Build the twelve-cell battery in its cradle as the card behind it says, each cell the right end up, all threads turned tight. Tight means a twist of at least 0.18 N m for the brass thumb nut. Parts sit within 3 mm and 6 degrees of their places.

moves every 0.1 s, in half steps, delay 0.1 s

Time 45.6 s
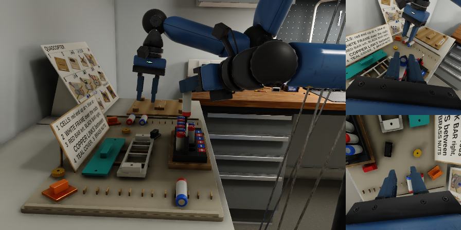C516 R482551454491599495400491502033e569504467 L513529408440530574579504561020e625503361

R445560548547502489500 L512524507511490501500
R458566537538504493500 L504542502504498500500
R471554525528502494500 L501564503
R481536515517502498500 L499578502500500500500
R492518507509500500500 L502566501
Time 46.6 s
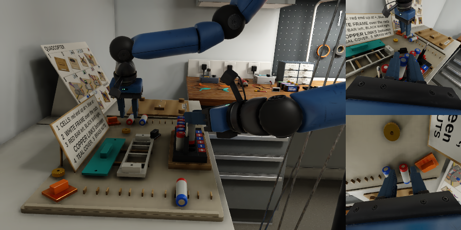C516 R469567466501594534400500503033e544490460 L515549410435524572574500567020e626502358

hold
R498506499 L501502498
R499512497 L501508498
R499522497 L500516500
R498528499 L500524500
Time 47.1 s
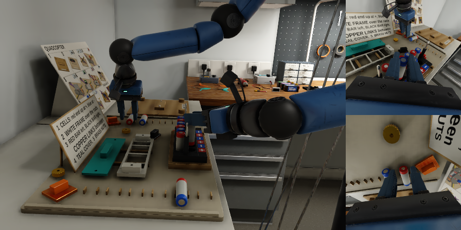C516 R469569466501594534400500503033e543490460 L515550410435524572574500567020e626503358

R500524500 L500526500
R500516500 L498526499
L500520500
R500502500 L500510500
L500504500
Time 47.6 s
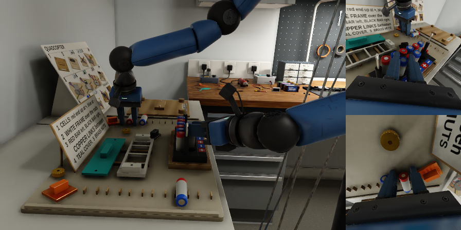C516 R468574466501594534400500503033e540487459 L515557410435524572574500567020e623504358

hold
hold
R500498500500502500467 L500500500500500500510
L500500500500500500505
R500500500500500500500
hold
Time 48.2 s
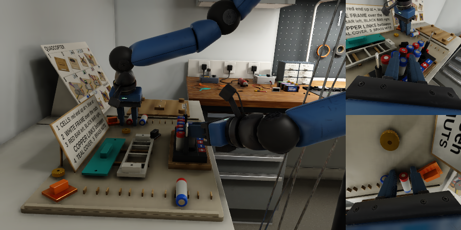C516 R468574466501594534400500504027e540487459 L515557409435524572574500567029e623504358

hold
hold
R504492497497500501500 L500494500
R508480493492500502500 L500482500
R515462490484502505500 L500470500497504501500
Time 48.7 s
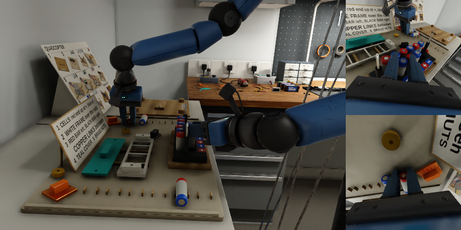C516 R469572465500595531400499503020e544490460 L515555409435524572574500567025e623503358

R522446484474504507500 L502460501495510502500
R526436480469504506500 L502456501493512501500
R532426474466504509500 L502462501487518502500
R539414469462506512500 L502474501483528502500
R544408464458508512500 L498482499478532502508
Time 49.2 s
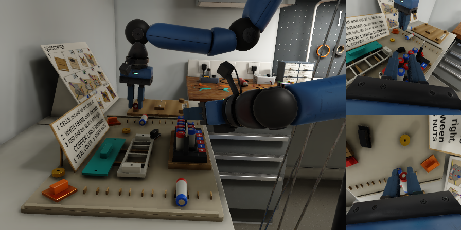C516 R476556460494600506401493508020e557499465 L515546410444529578582506557025e624503360

R549406458451512515500 L498490499470538500500
R558404451448516518500 L500498500462544498500
R564424448445518518500 L499500497457544495500
R564452448444520520500 L499500493454540494500
R562476447444522520500 L498500483450534492500
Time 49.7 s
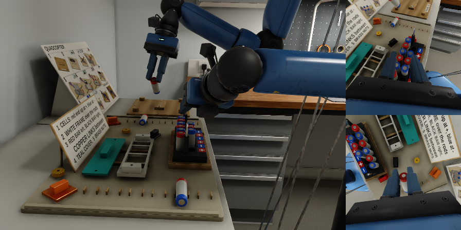C516 R493532446472587458406484529020e585507470 L515545409479561577598517514033e607507362

R562492447446524521500 L497500471447530490500
R562498447447528519500 L495500454444524491500
R564498448448532518500 L491500441441518491500
R557500453450532517500 L491500432439510491500
R548500460456530515500 L490502429438504492500
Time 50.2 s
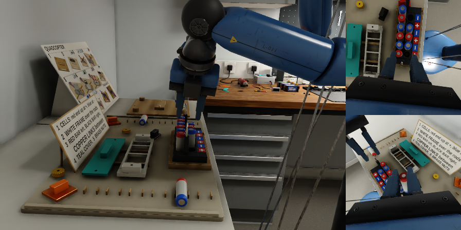C516 R510530432444551435421490560020e622505469 L513545395498593536599507487033e591508362

R538502470465524511500 L489518426438500497500
R525508482474518507500 L488538428439496499500
R514528491485512503500 L490566434441490500500
R505550496 L492586442444486502500
R501562498 L494580456455488503500
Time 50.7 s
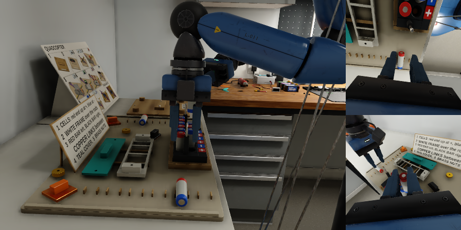C516 R516535427432534435431500572020e634500473 L510555378500599486600499491033e587508364

R500568500 L495564468469492504500
R500554500 L499538481483496502500
R500530500 L501516494493498501500
R502512501
R502502501
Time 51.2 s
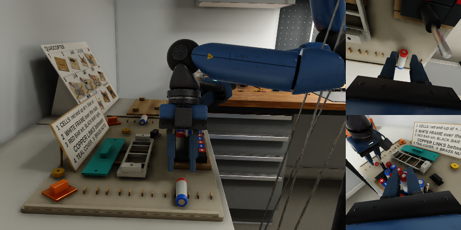C516 R516548427432534435431500572020e631502473 L509567372499594465600500497033e585508365

L503500499
hold
hold
hold
R500504500 L500506500
R498510499 L500514500
